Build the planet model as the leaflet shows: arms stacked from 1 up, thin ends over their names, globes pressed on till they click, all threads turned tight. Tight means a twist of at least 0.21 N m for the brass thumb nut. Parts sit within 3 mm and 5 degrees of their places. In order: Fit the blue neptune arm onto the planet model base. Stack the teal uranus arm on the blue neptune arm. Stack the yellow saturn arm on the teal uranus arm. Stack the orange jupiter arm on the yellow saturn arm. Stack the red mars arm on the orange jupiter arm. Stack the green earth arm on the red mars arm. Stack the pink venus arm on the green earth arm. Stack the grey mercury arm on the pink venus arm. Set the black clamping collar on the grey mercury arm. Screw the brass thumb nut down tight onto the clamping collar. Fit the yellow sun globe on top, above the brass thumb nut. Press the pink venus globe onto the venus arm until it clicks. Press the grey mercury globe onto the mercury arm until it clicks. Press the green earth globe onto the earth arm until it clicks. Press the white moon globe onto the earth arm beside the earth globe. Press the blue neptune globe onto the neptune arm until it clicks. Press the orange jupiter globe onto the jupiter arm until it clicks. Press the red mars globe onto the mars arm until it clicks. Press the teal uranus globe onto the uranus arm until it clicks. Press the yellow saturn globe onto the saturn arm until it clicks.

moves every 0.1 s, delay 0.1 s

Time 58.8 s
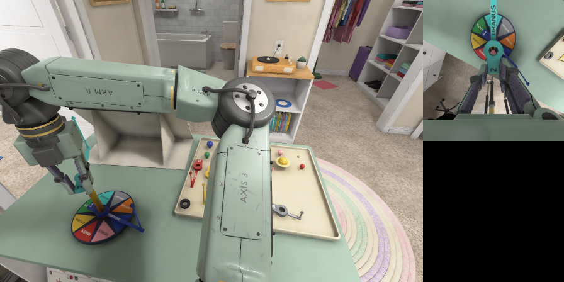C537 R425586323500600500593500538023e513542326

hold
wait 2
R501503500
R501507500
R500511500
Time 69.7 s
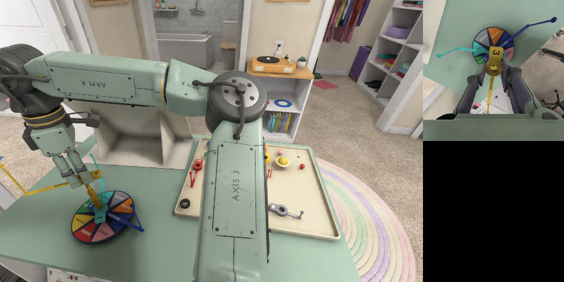C537 R421587331500600500549500413031e510539325

R500515500
R500516500
R500516500
R500516500
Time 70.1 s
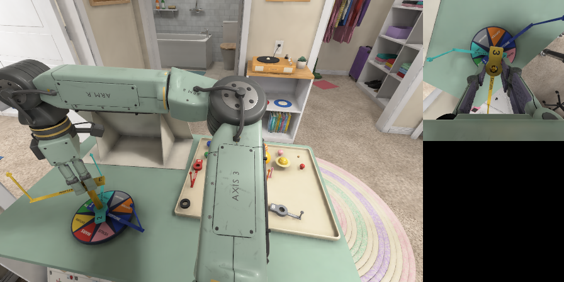C537 R421593331500600500549500413031e510542326

R500517500
R500521500
R500526500
R500529500e500514506
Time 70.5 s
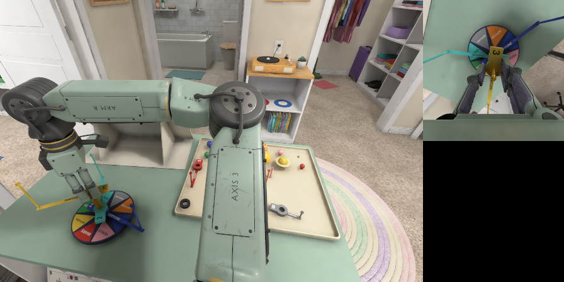C537 R421600331500600500549500413031e511545327

R500528500e500514506
R500524500e501511504
R500517500e500508503
R501510499
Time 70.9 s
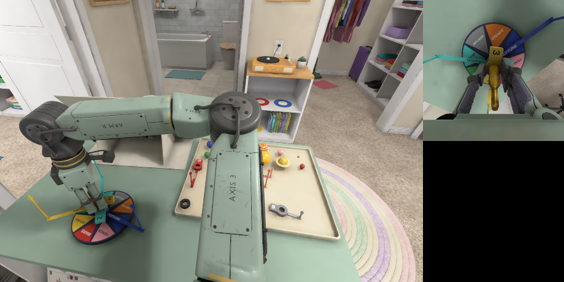C537 R421613331500600500549499413031e511550330

R501506500
hold
hold
R500500500
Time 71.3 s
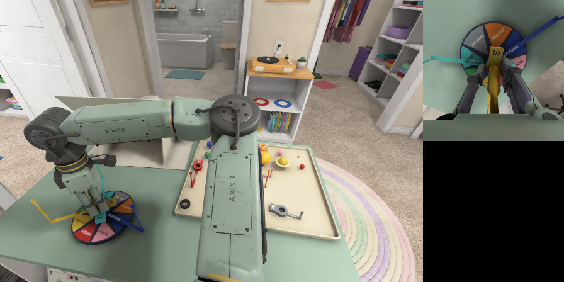C537 R421616331500600500549500413031e511552330

R500500500500500499510
hold
R500500500500500500500
hold
hold
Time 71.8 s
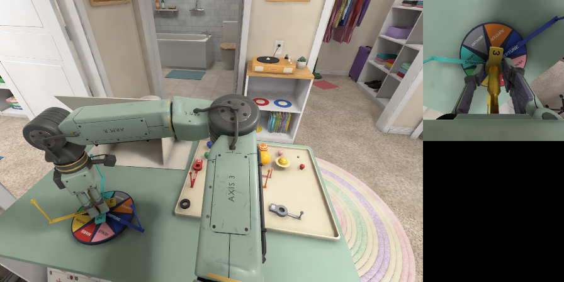C537 R421616331501600500549499413042e511552330

hold
R500495500
R500488500
R500478500
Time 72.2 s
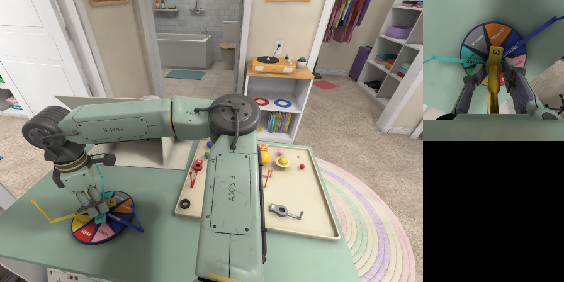C537 R421614331500600500549500413042e511552330

R500468500500500500527
R501460500
R503456500
R510461500e507486492
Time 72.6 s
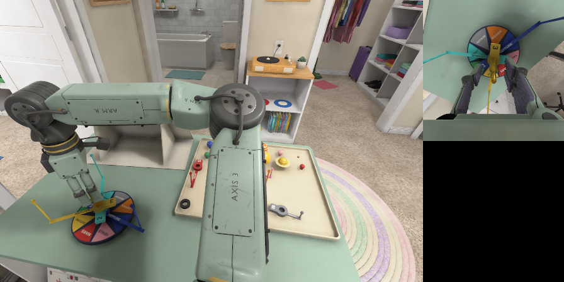C537 R421600331500600500549500413050e511546328

R519471500e516492493
R532482502
R541492502
R550503502500495500500
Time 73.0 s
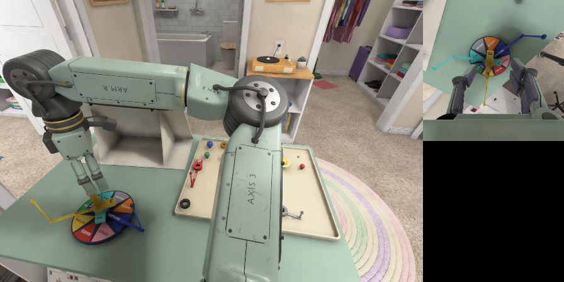C537 R429588331500600500549500413069e518541324

R555510501500489500500e552518488
R556516501500483499500e550526488
R554519502499477499500
R552520502499473499500
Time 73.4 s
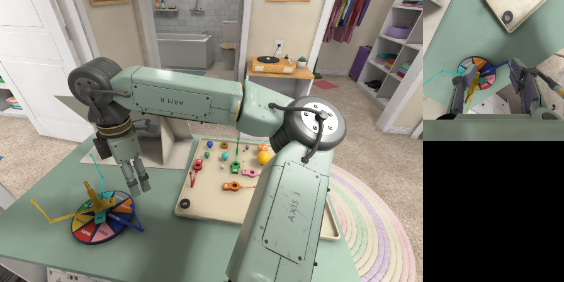C537 R452592332500600501562501421069e540547319

R553521502500471499500e546519473
R553522501500470500500e545508464
R552521501499470500500e541508462
R551522501500471499500e538511461
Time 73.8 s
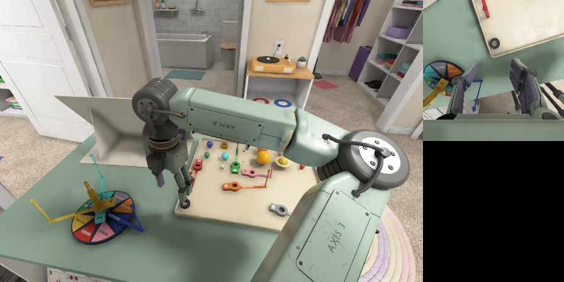C537 R475601333500600500588501453069e560556307

R552523502500473499500e534512460
R548522501500478499500e529516463
R542520501500483500500e523523469
R535519501500489500500
